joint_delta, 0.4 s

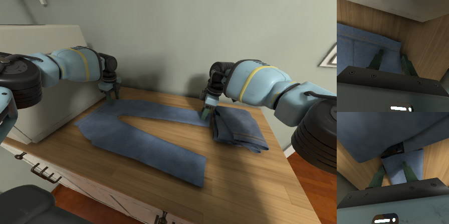R joints 131 -3 -108 34 -64 82 -54, 671 -19 896, 0 14 -99, -100 3 0, 50. L joints -38 143 48 48 113 -80 93, 652 477 896, 0 15 -99, 100 -2 0, 50. Torso joints 333. Base. Camera 220 24 1245, 75 22 -63, 29 -96 0

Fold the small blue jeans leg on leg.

R498502500504499496502493 L500497499507499504504493 B500500500
